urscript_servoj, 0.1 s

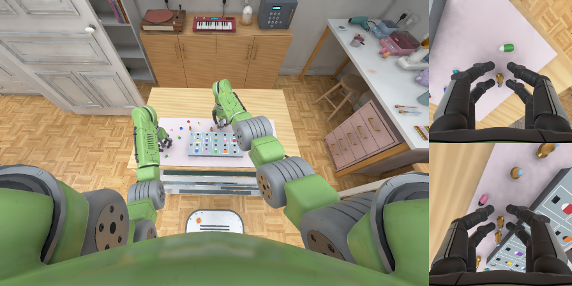R joints -17 46 18 17 150 98 -44, 639 -23 47, 0 -1 -100, -85 -53 1, 20, tips 18 -18 147, 18 18 146, -18 18 146, -18 -18 146. L joints 13 -10 48 65 133 130 67, 481 288 48, 0 0 -100, -60 80 0, 20, tips 18 18 147, 18 -18 147, -18 -18 147, -18 18 147. Torso joints 774. Base. Camera 99 2 782, 48 1 -88, 2 -100 0
servoj([-0.3049, 0.8070, 0.3077, 0.3040, 2.6163, 1.7082, -0.7741]) # right
rq_move(215) # right
set_thumb([0.018, -0.018, 0.147]) # right
set_index([0.018, 0.018, 0.146]) # right
set_middle([-0.018, 0.018, 0.146]) # right
set_ring([-0.018, -0.018, 0.146]) # right
servoj([0.2256, -0.1722, 0.8386, 1.1395, 2.3252, 2.2694, 1.1654]) # left
rq_move(214) # left
set_thumb([0.018, 0.018, 0.147]) # left
set_index([0.018, -0.018, 0.147]) # left
set_middle([-0.018, -0.018, 0.147]) # left
set_ring([-0.018, 0.018, 0.147]) # left
set_torso([0.774])
set_base([0.000, 0.000, 0.0000])

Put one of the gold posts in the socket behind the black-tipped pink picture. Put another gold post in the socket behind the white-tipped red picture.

servoj([-0.3065, 0.8241, 0.2619, 0.3066, 2.6334, 1.6660, -0.7597]) # right
rq_move(229) # right
set_thumb([0.018, -0.013, 0.147]) # right
set_index([0.018, 0.014, 0.146]) # right
set_middle([-0.018, 0.014, 0.146]) # right
set_ring([-0.018, -0.014, 0.146]) # right
servoj([0.2211, -0.1658, 0.8059, 1.1442, 2.3428, 2.2288, 1.2025]) # left
rq_move(226) # left
set_thumb([0.018, 0.014, 0.147]) # left
set_index([0.018, -0.014, 0.147]) # left
set_middle([-0.018, -0.014, 0.147]) # left
set_ring([-0.018, 0.014, 0.147]) # left
set_base([0.000, 0.000, 0.0001])
